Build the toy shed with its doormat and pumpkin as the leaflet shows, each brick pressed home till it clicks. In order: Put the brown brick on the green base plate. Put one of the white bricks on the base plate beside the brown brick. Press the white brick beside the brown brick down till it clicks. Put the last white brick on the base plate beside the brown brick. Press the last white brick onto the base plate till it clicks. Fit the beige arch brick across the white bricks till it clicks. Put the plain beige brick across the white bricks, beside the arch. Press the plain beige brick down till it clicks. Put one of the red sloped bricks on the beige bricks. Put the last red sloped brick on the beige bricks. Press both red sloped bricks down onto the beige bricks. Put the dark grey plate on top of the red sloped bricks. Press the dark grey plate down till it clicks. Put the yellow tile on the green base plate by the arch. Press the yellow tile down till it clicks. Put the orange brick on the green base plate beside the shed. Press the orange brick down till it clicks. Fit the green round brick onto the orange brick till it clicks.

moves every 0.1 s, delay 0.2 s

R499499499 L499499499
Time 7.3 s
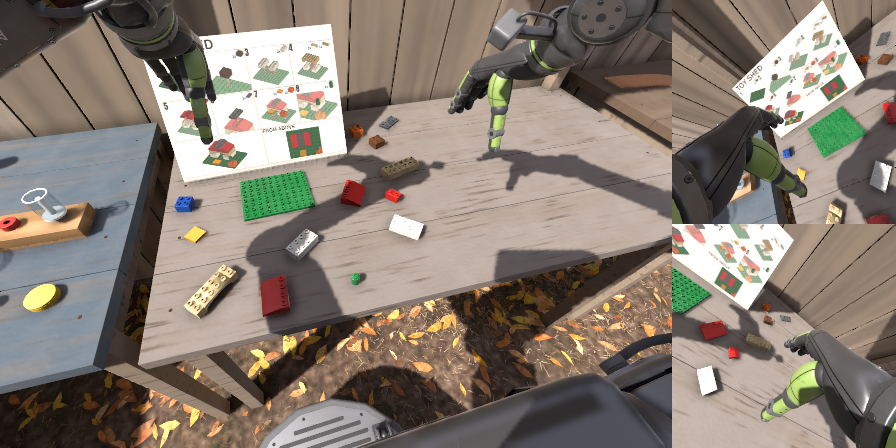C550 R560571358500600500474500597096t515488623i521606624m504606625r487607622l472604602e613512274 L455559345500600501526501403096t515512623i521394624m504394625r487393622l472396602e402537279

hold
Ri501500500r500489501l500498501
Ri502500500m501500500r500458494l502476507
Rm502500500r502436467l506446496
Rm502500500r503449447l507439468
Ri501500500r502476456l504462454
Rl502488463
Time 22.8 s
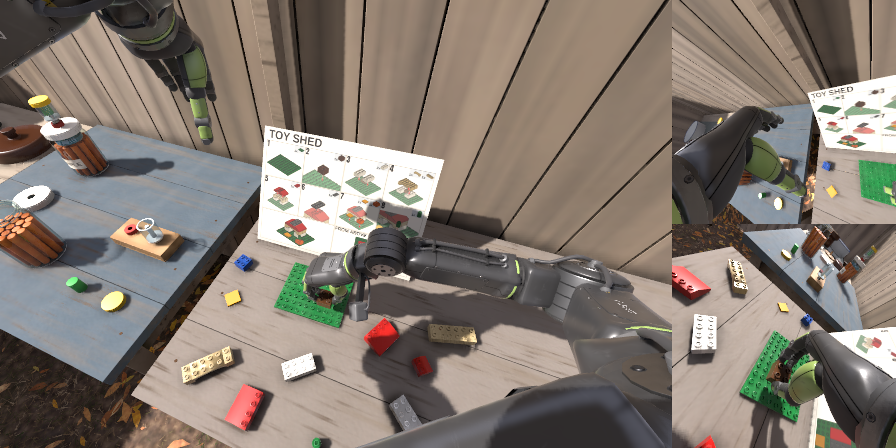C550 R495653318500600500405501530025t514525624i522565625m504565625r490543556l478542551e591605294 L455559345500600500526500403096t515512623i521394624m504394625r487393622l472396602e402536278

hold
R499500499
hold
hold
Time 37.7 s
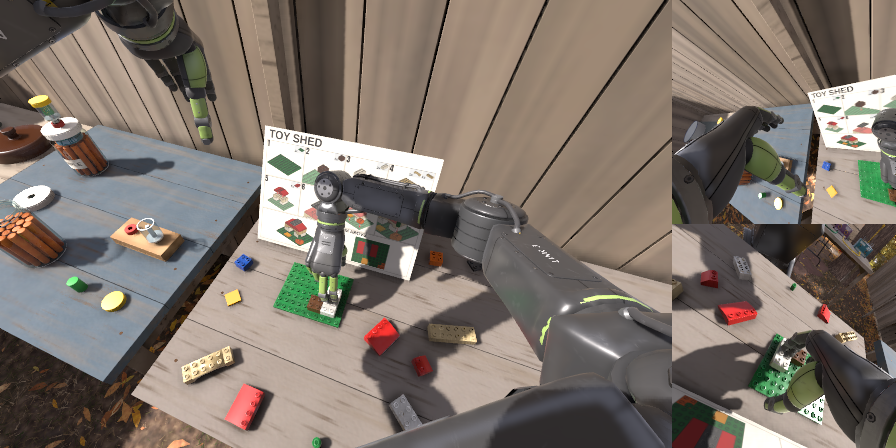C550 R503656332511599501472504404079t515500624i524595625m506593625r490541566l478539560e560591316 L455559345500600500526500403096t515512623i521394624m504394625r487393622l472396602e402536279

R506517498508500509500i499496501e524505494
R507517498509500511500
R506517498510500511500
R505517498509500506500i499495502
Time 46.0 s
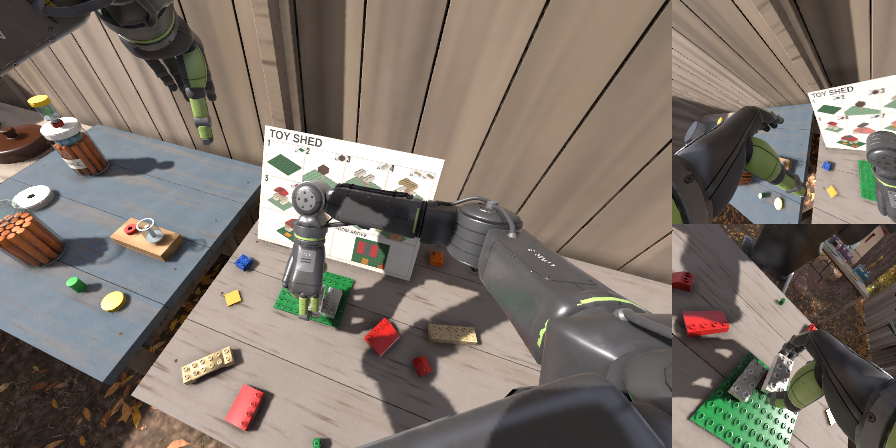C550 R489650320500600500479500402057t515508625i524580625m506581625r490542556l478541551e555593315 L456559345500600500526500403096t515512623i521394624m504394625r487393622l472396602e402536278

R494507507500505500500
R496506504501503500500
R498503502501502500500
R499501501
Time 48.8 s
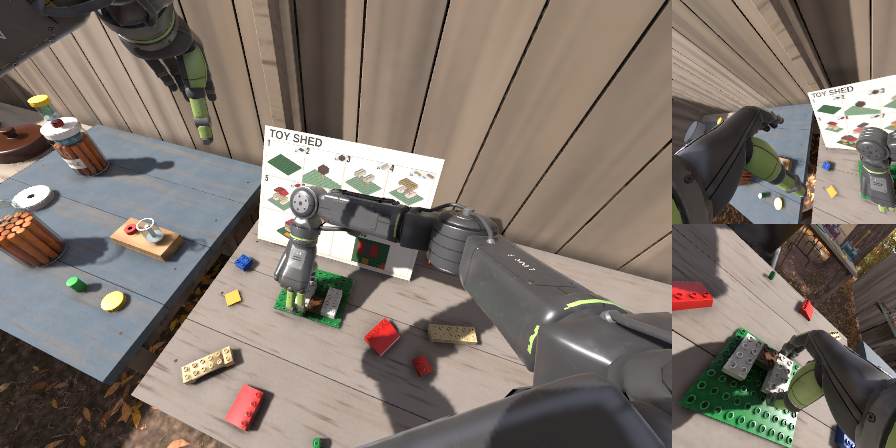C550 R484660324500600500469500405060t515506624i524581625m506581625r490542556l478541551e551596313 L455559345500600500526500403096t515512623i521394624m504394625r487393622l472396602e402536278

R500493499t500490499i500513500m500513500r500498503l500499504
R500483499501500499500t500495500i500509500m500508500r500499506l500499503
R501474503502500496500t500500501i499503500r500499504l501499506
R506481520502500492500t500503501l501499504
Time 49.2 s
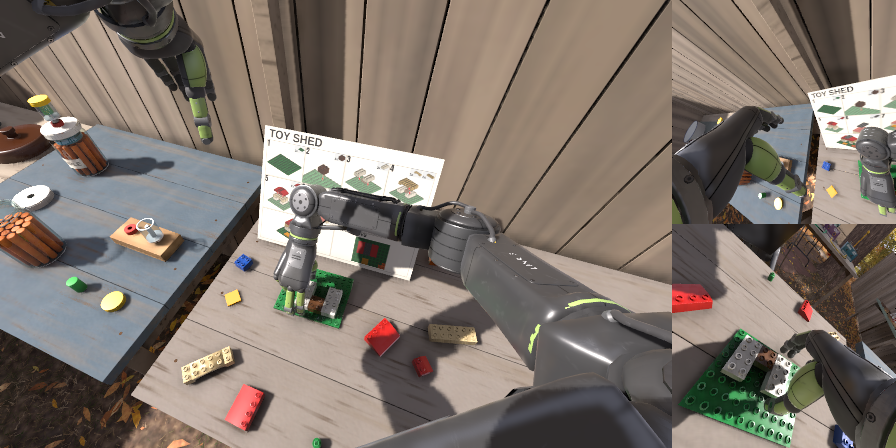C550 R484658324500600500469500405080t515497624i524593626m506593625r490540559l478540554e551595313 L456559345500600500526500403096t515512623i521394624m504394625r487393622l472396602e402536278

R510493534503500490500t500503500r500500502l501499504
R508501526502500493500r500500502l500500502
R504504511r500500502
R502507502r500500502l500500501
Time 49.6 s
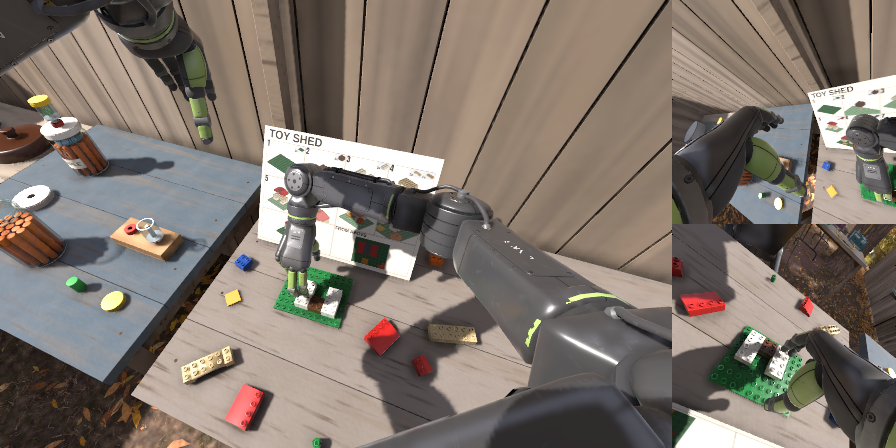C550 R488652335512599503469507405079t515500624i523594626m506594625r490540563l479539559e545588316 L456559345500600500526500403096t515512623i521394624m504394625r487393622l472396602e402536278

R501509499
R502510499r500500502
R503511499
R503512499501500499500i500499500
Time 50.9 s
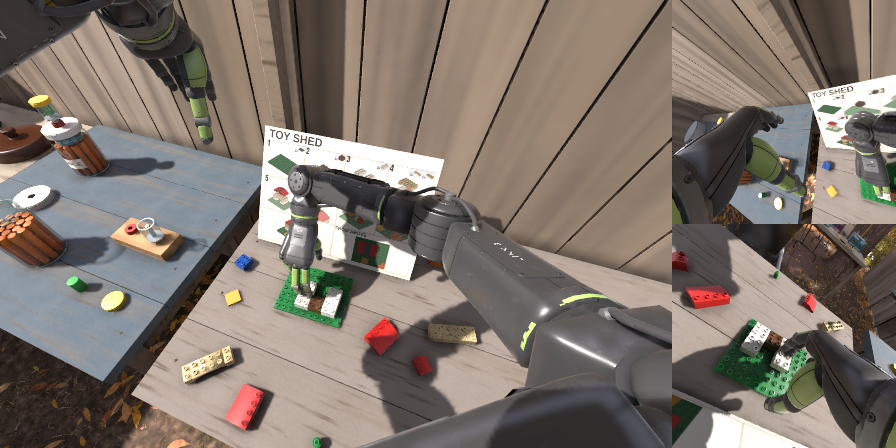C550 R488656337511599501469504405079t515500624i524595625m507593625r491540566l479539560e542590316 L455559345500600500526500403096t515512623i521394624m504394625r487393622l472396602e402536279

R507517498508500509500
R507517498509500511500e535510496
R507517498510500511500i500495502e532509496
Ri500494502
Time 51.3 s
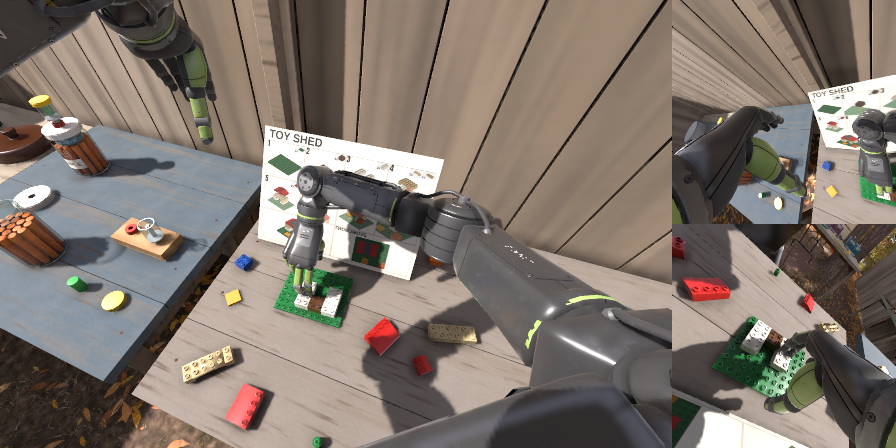C550 R488656337497600504469503405079t515500624i524595625m506594626r491540566l479539560e550592316 L455559345500600501526501403096t515512623i521394624m504394625r487393622l472396602e402536279

Rm501500499
R502518498506500498500
Ri502492501
R502518498506501498500
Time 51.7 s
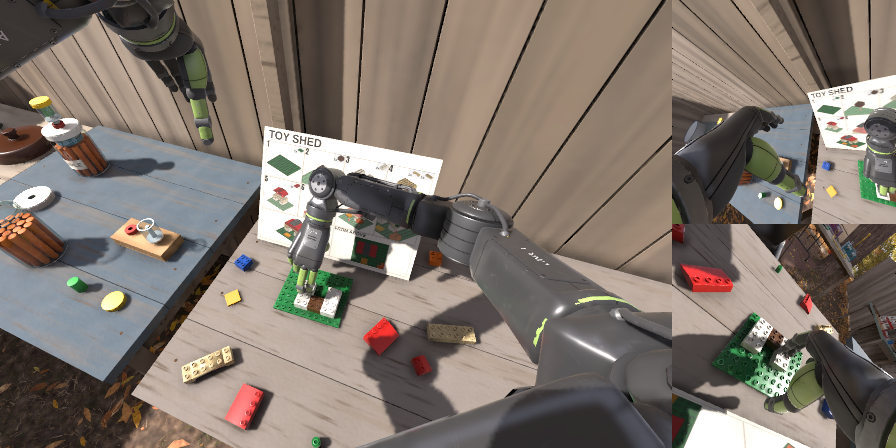C550 R489656337490599506469502405079t515500624i522595625m506594625r491540566l479539560e554593316 L455559345500600501526501403096t515512623i521394624m504394625r487393622l472396602e402536279

hold
Ri502492502
R503517499
R502517499506501496500
R501517500505501491500
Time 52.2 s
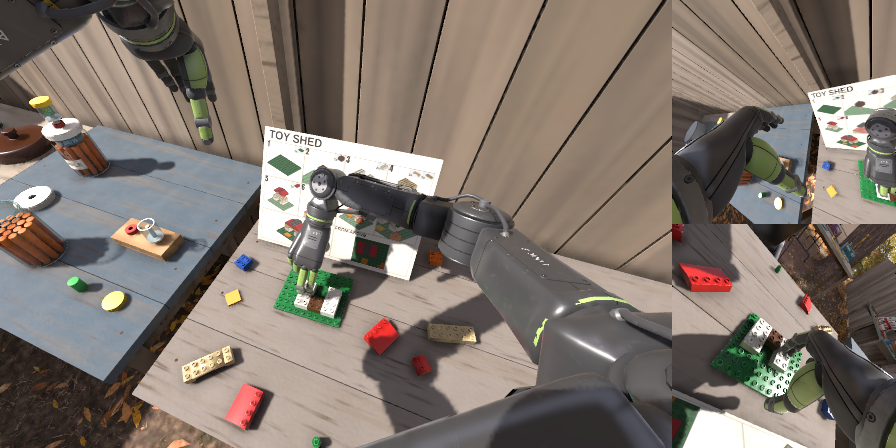C550 R489656337490599505469502405079t515500624i523594625m507594625r491540566l479539560e555593316 L455559345500600501526501403096t515512623i521394624m504394625r487393622l472396602e402536279

R500517500503500486500
R500518500502500484500i501492501
R501517500502500484500i501492501
R503517499504500489500
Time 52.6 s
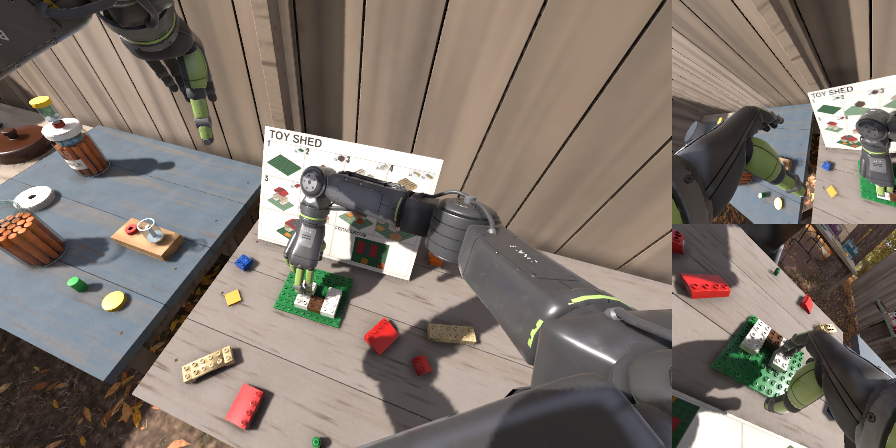C550 R488656337503600501469502405078t515500624i524594626m507594625r491540566l479539560e546591316 L455559345500600500526500403096t515512623i521394624m504394625r487393622l472396602e402536279

R504514499
R503503499
R502491498m499501501
R501489499i500494500
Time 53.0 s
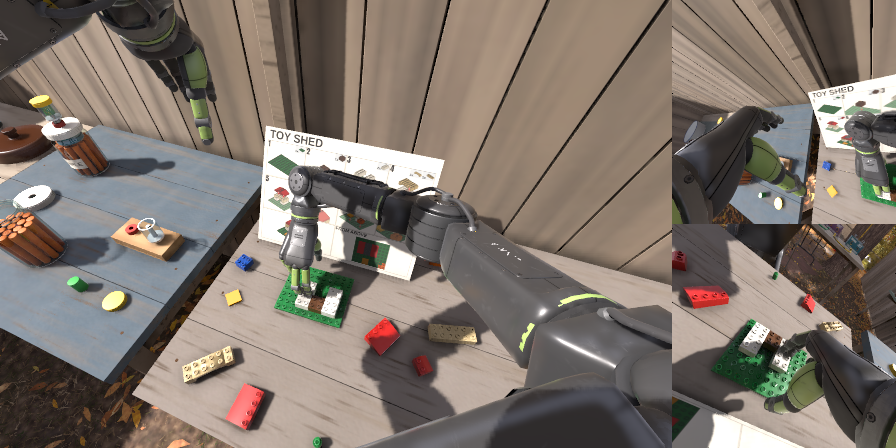C550 R488656336511599500469503405077t515500624i525593626m507593625r491540566l479539560e541590316 L455559345500600501526500403096t515512623i521394624m504394625r487393622l472396602e402536279

R499491499i499503499
R500496498i499506499
Ri499506499
hold
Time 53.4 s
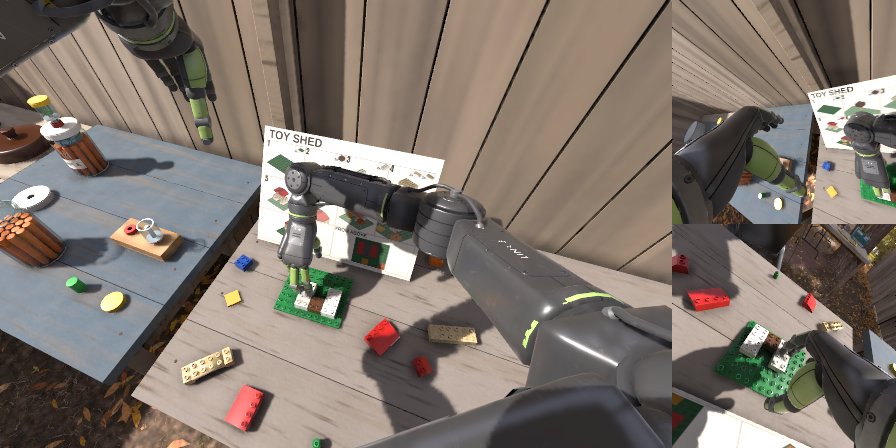C550 R488653336513599504469508405076t515500624i524590626m506594626r491540566l479539560e544589316 L456559345500600500526500403096t515512623i521394624m504394625r487393622l472396602e402536278

Ri500502500
R500497499499500501500t500495500i500506500m500505500
R501489499497500507500t500487499i500511500m500513500
R501481498496501513500
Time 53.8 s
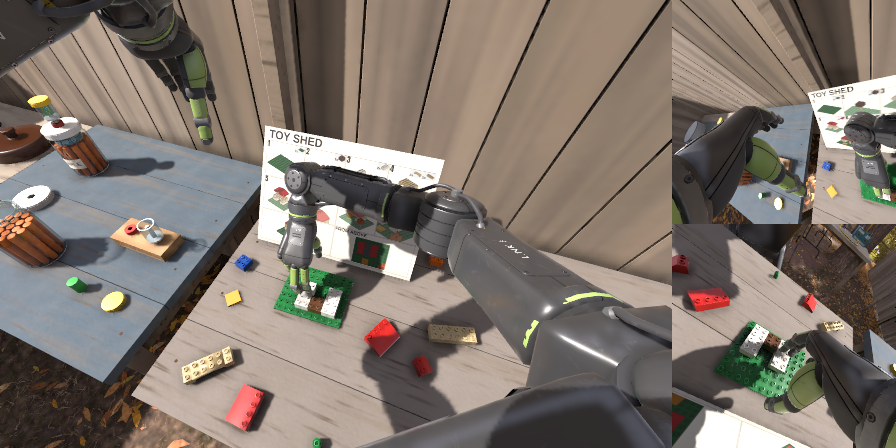C550 R488653336513599504469508405078t515500624i524593625m506594626r491540566l479539560e544589316 L456559345500600500526500403096t515512623i521394624m504394625r487393622l472396602e402536278

R494482491498505510500i500507499
R482489480499510503500e508502500
R471496470499514500500
R464500465500516500500
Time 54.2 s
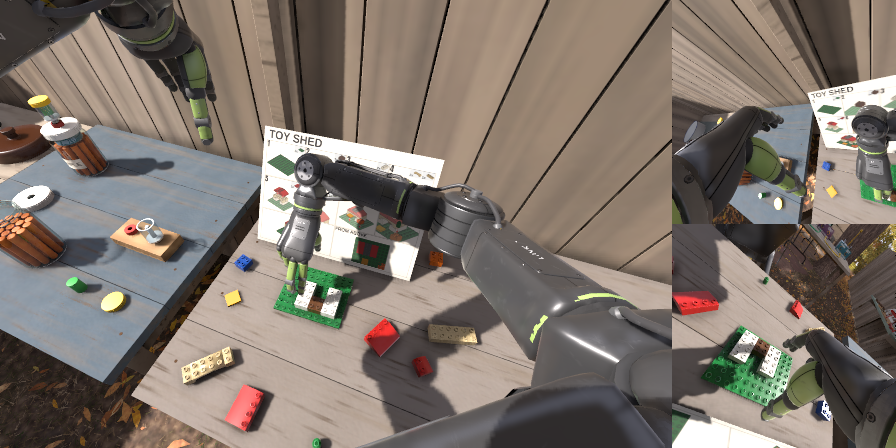C550 R485647333500600500464500407096t515488623i524604625m506606626r491540566l479539560e551589316 L455559345500600500526500403096t515512623i521394624m504394625r487393622l472396602e402536278

R462502462500517500500
R462503462500517500500
R463504462500517500500
R463504462500518501500
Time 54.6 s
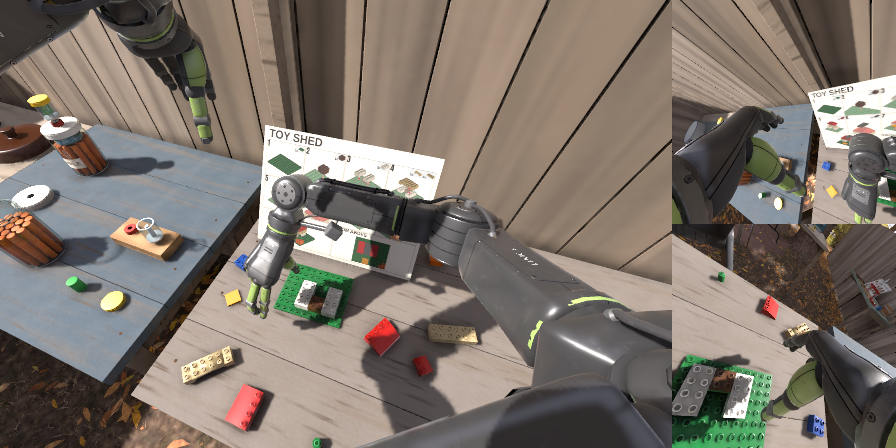C550 R470647318501600500443500418096t515488623i524606624m506607626r491540566l479539560e550593315 L456559345500600500526500403096t515512623i521394624m504394625r487393622l472396602e402536278

R462504462500518501500e484509492
R463504462499517500500
R463504462499517500500
R464504463500517501500
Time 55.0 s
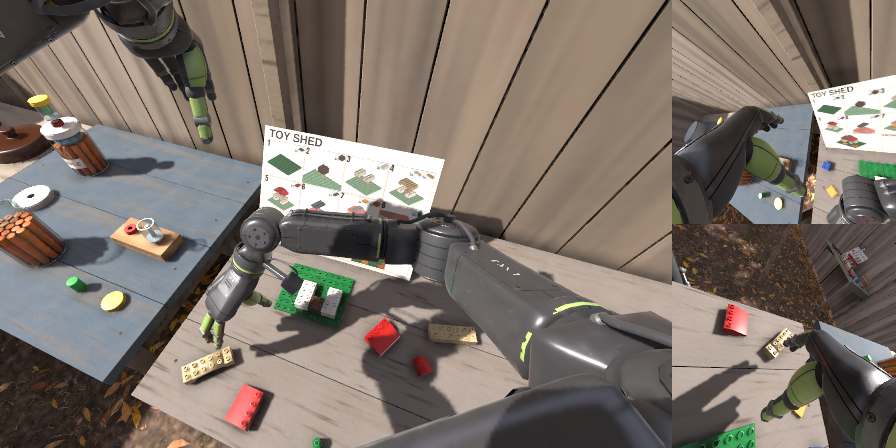C550 R450650300501600500421500438096t515488623i524606624m506607626r491540566l479539560e542599310 L456559345500600500526500403096t515512623i521394624m504394625r487393622l472396602e402536278

R471502471500514501500
R481501480500509500500
R492500490500505500500
R499500497
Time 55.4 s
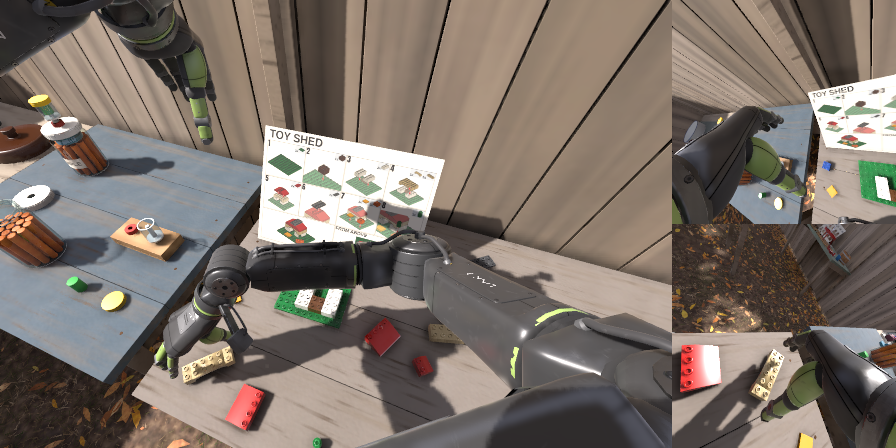C550 R439651288500600500411500454096t515488623i524606624m506607626r491540566l479539560e535602306 L456559345500600500526500403096t515512623i521394624m504394625r487393622l472396602e403536279

hold
hold
hold
hold
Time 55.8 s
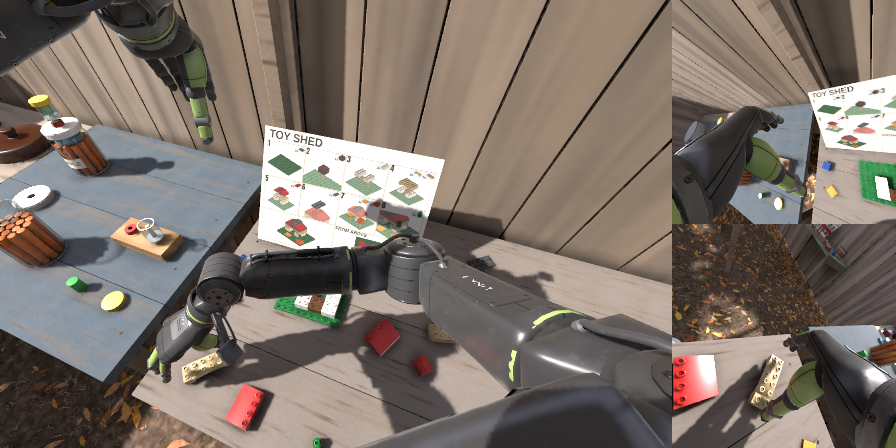C550 R437652287500600500410500457096t515488623i524606624m506607626r491540566l479539560e532602305 L456559345500600500526500403096t515512623i521394624m504394625r487393622l472396602e402536278

hold
hold
hold
R502499499
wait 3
R501499500
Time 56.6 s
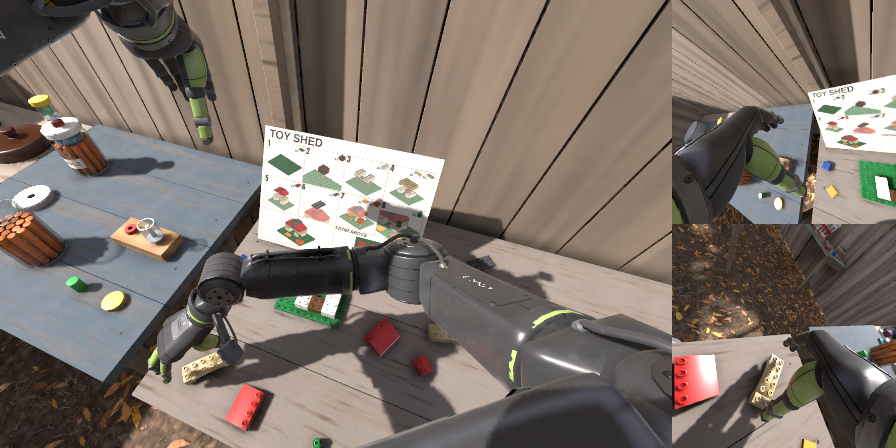C550 R437652287500600500410500457096t515488623i524606624m506607626r491540566l479539560e533603305 L456559345500600500526500403096t515512623i521394624m504394625r487393622l472396602e402536278

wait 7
R501500499
R501505500
R501510501
R502512501500499500500
R502512500
R501514500
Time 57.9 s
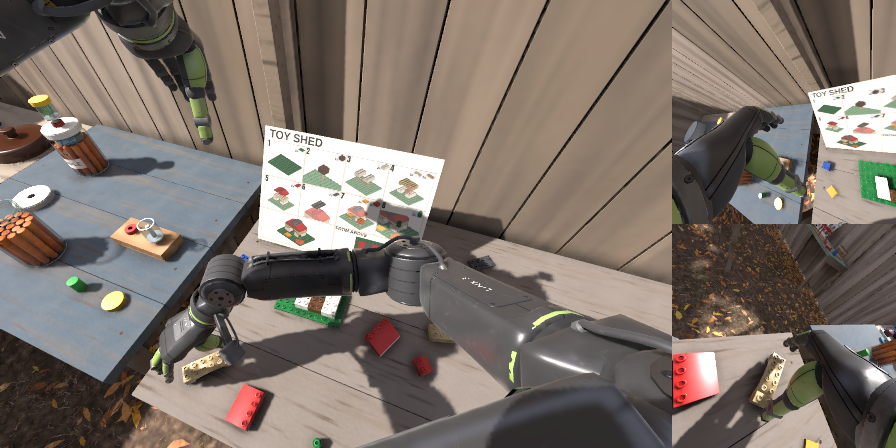C550 R437655287500600500410500457096t515488623i524606624m506607626r491540566l479539560e533604304 L456559345500600500526500403096t515512623i521394624m504394625r487393622l472396602e402536278

R500515500
R500511499
R501505499
hold
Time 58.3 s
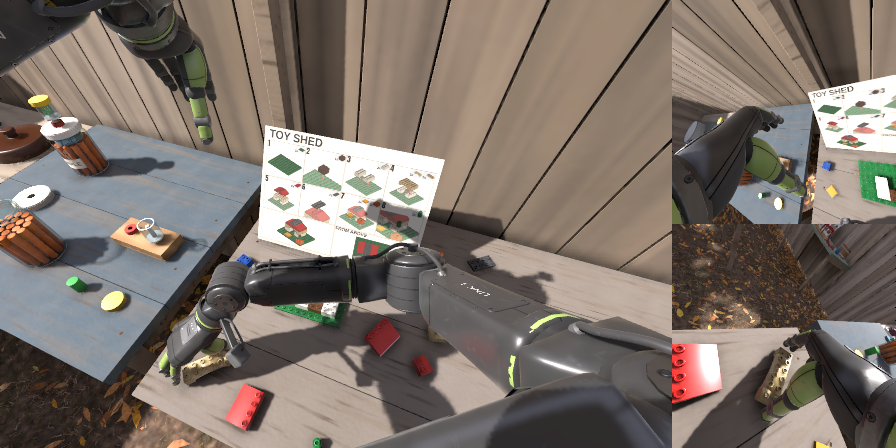C550 R437661288501600500410500456096t515488623i524606624m506607626r491540566l479539560e533606302 L456559345500600500526500403096t515512623i521394624m504394625r487393622l472396602e402536278

R501500500
hold
hold
hold
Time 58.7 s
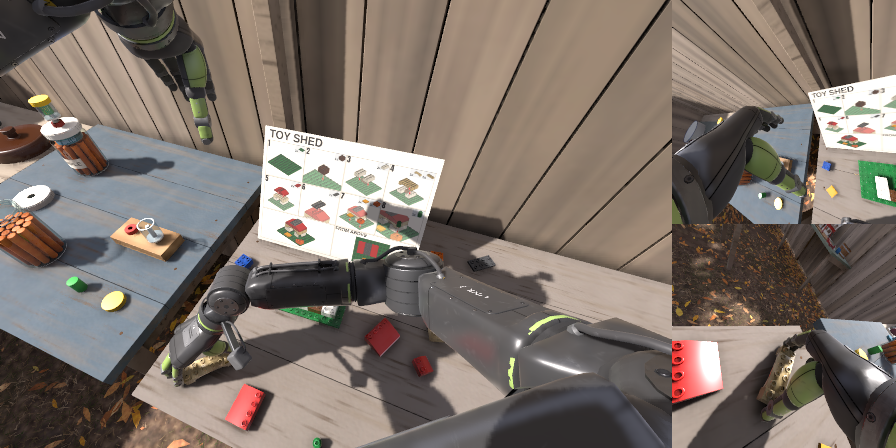C550 R437663288500600500410500456096t515488623i524606624m506607626r491540566l479539560e532606302 L456559345500600500526500403096t515512623i521394624m504394625r487393622l472396602e402536278

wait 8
Rt500507501i500495501m500496499
Rt500510501i500491501m500495499
Rt500509501m500496500
Rt500502500i500499500m500494500
Rt500501501m500494500
Rt500509502i499493502m500498501
Rt501529502i499484502m500491501r500501498l500500498
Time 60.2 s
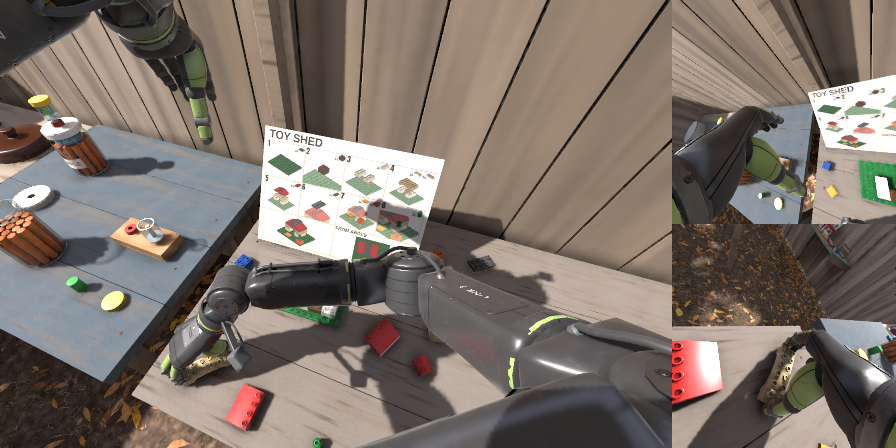C550 R437663288500600500410500456093t515494624i524602624m506602625r491540566l479539560e532606302 L456559345500600500526500403096t515512623i521394624m504394625r487393622l472396602e402536278

Rt502547497i499477502m500482500r500500497
Rt503554494i498472502m500476499l501500497
R501495499t503552494i498471502m500475499r500500497l501501497
R501490499t503551494r500500497
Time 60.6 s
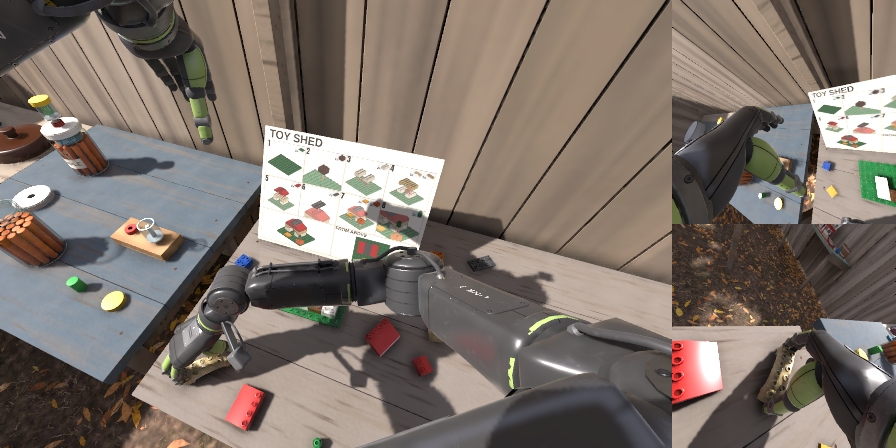C550 R437663288500600500410500456089t515496624i524601625m506601625r491540564l479539558e532606302 L456559345500600500526500403096t515512623i521394624m504394625r487393622l472396602e402536278

R501483500l500500498
R502477500r500500497l500500498
R510477505500504500500
R521482513500508500500t502550494r499500497l500501498
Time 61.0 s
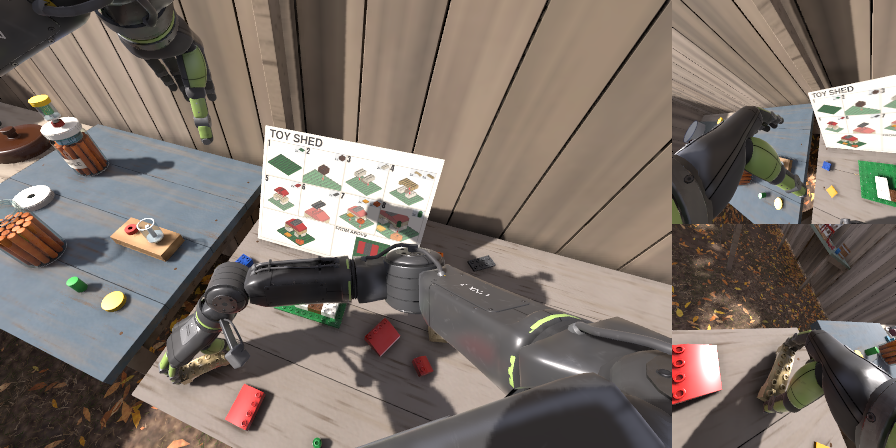C550 R437659288500600500410500456089t515497624i524601625m506601625r491540561l479540555e533605303 L456559345500600500526500403096t515512623i521394624m504394625r487393622l472396602e402536278

R533487522500512500500e537495512
R541490527500515500500e546495511
R545492529500516500500r500501499l500501498
R545493528500516500500
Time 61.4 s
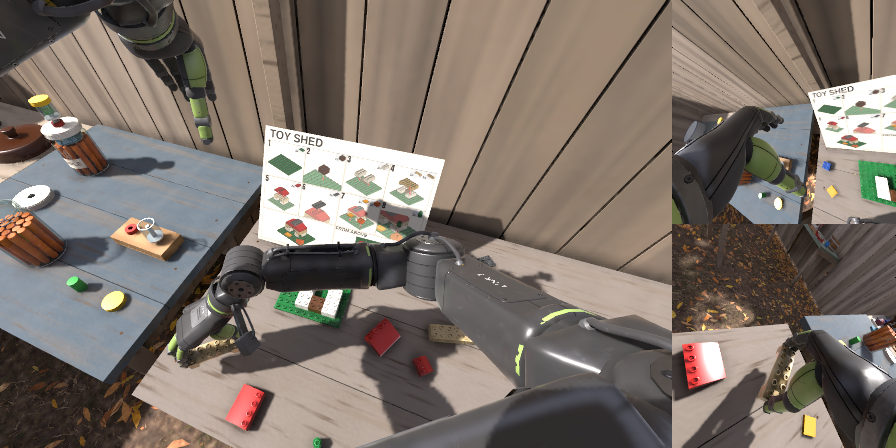C550 R448651295500600500405500469089t515497624i524601625m506601625r490540558l479541553e548602309 L456559345500600500526500403096t515512623i521394624m504394625r487393622l472396602e403536279

R544493528500516500500
R544494529500516499500i498470501r500501499
R542495528500515499500
R540495527500514499500
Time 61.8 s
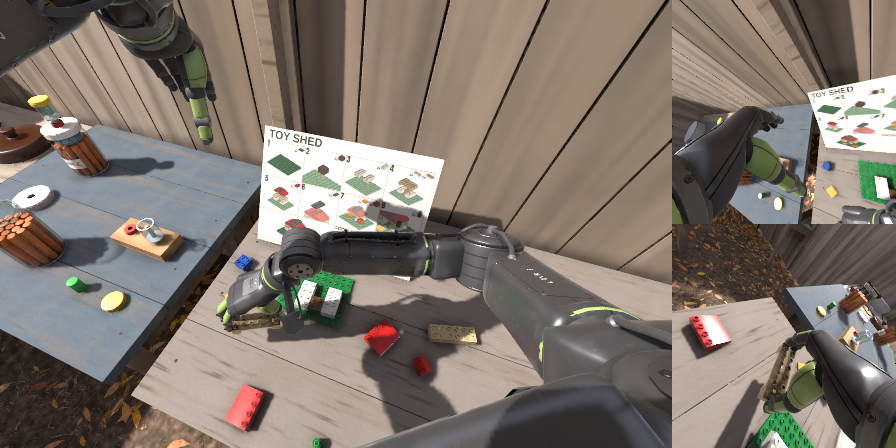C550 R467647308499600500400499493089t515497624i524601625m506601625r490541557l478541551e569601308 L455559345500600500526500403096t515512623i521394624m504394625r487393622l472396602e402536278

R536496524500513500500r500502499
R532498521500512500500
R527499517500510499500
R522500514500508499500
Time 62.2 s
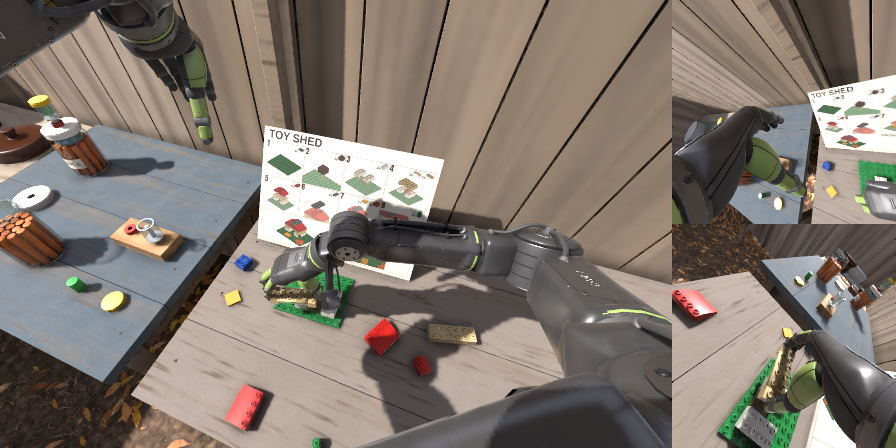C550 R482646318500600500401500513089t514496624i524601625m506601625r490542556l478541551e581598305 L455559345500600500526500403096t515512623i521394624m504394625r487393622l472396602e402536278

R515503510500506500500
R510507506500505500500
R506506503
R504503502501502500500
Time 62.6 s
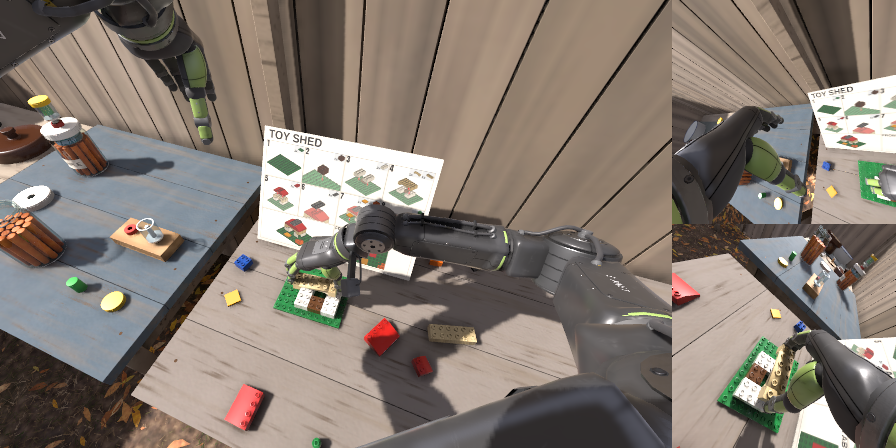C550 R493647325500600500403500526089t514496624i524601625m506601625r490543556l478541551e590596302 L455559345500600500526500403096t515512623i521394624m504394625r487393622l472396602e402536278

R502501501501502500500
hold
R499500499
hold
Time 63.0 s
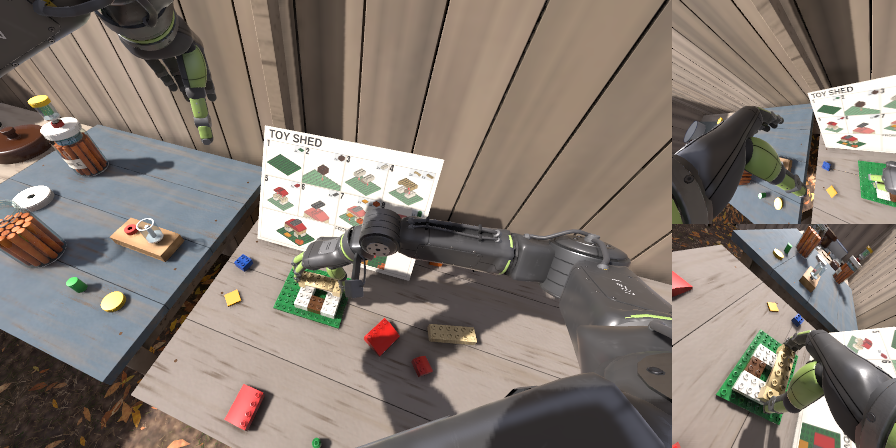C550 R494649326500600500404500529089t514496624i524601625m506601625r490543556l478541551e591597301 L455559345500600500526500403096t515512623i521394624m504394625r487393622l472396602e402536278

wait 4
R499499499
Rt504550494m499475498
hold
hold
R499507498
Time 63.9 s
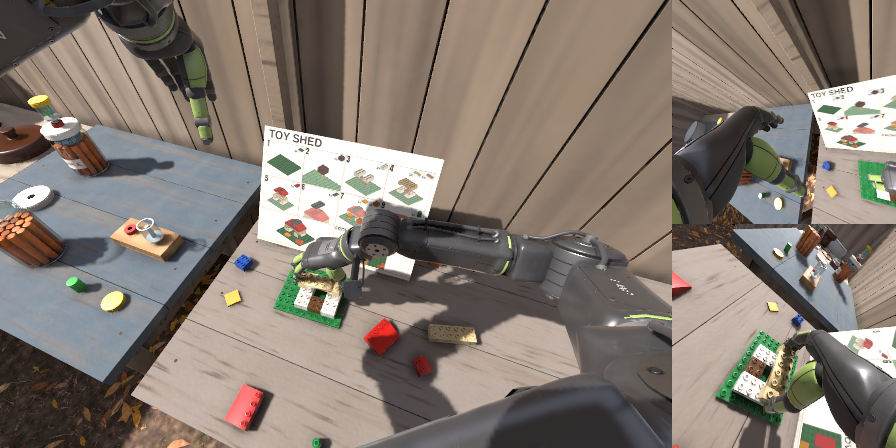C550 R494649326500600500404500529089t515496624i524601625m506601625r490543556l478541551e591597301 L455559345500600500526500403096t515512623i521394624m504394625r487393622l472396602e402536278

R499514497500501500500
R499513498
R499507500
R499504501
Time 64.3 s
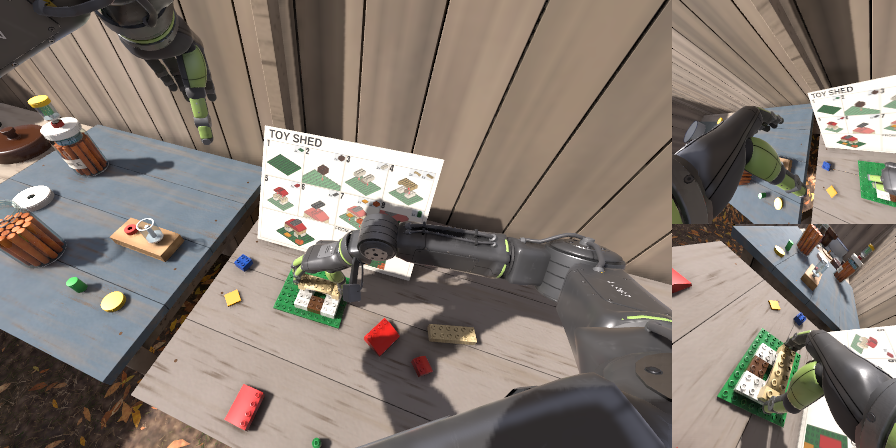C550 R494653326500600500405500530089t515496624i523600625m505601625r490543556l478541551e590598300 L455559345500600500526500403096t515512623i521394624m504394625r487393622l472396602e402536278

R499502501
R499501501
R499501500
hold
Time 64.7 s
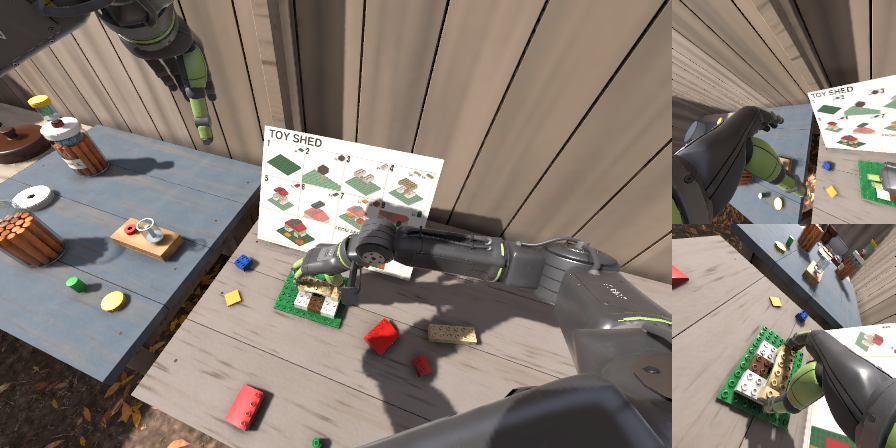C550 R493655326500600500405500530089t515496624i523600625m505600625r490543556l478541551e589599300 L455559345500600500526500403096t515512623i521394624m504394625r487393622l472396602e402536278

hold
Rt501551494i499470502
R500501499
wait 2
R500500499
